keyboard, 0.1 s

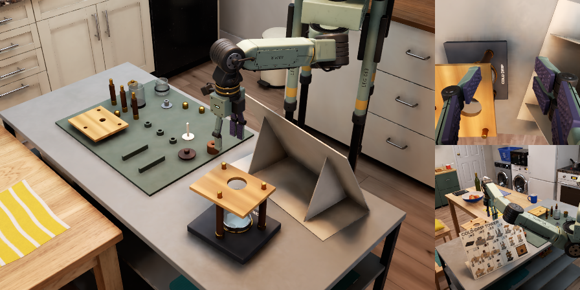R 21 804 1151, 1 100 0, 66 0 75, 66. Base. Camera 1828, -1 58 81, 100 1 0

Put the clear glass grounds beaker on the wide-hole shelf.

> a12 f1 w22 e1
